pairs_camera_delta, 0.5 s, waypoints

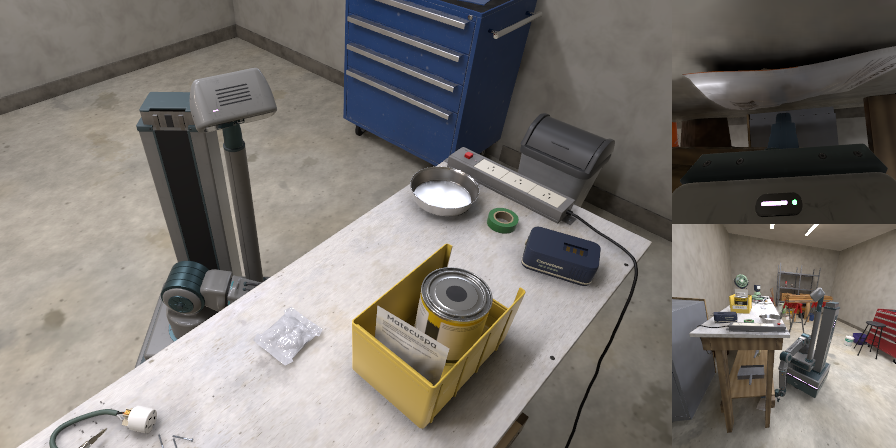R 158 649 1580, 44 86 -27, 87 -33 37, 0. Camera 1589, 1 -74 -67

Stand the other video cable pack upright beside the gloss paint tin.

position x=-2 y=+9 z=+10 rotation rx=+3.6 ry=-1.5 rz=+1.9 grip=+1
